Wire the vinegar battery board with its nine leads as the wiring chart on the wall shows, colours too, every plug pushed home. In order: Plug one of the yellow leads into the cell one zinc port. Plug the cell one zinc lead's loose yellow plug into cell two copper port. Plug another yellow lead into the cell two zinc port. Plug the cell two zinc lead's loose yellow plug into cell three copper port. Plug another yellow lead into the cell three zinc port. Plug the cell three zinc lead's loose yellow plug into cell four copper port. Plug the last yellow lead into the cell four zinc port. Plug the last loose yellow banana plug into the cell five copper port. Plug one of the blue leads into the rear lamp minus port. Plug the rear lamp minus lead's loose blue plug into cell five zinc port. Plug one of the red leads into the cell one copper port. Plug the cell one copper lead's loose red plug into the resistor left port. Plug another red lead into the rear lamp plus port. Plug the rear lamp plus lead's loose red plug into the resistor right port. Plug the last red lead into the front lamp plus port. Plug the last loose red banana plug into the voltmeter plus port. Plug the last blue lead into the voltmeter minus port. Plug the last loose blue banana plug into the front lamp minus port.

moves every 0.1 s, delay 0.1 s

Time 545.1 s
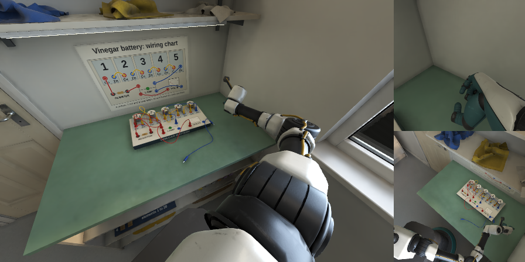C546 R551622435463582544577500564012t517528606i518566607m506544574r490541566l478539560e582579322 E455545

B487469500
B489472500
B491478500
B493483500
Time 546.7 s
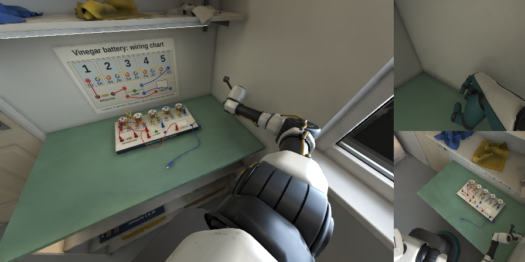C546 R551622435463582544577500564012t517528606i518566607m506544574r490541566l478539560e582579322 E455545

R476503479491488493500
R465506471487481490500
R458508464487475489500
R453509461488471490500i500501500
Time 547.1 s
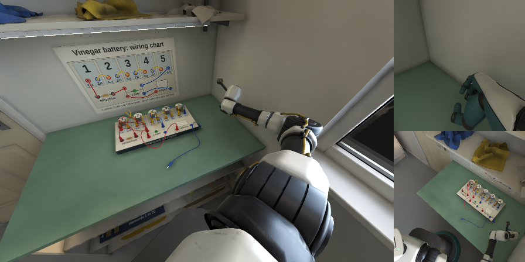C546 R542625426466590528565501576013t517527606i518566607m506544574r490541566l478539560e582578322 E455545

R453510459489469491500
R453510458490469494500
R455510457492470496500
R455510456493470498500
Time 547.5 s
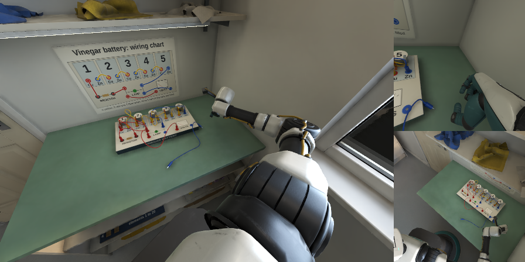C546 R523630409472596500529509595013t517527606i518567607m506544574r490541566l478539560e582580321 E455545

R456510456495470500500
R456509455496470502500
R458509454496470503500
R457508452497470505500
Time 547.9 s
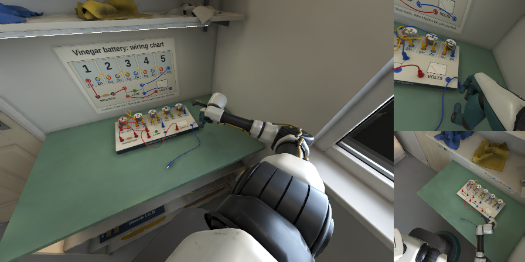C546 R505635390478596481486516598013t517527606i518567607m506544574r490541566l478539560e580587319 E455545

R458508452498471508500
R459507452499473509500
R460507451500474511500
R461507452501475513500
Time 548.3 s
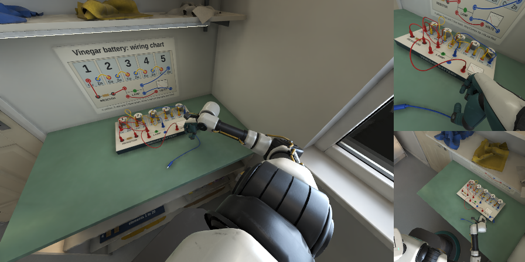C546 R488638369479593469446515583013t517527606i518567607m506544574r490541566l478539560e576599315 E455545

R464511455500479514500
R468514462499485513500
R479516476499491508500
R490515489
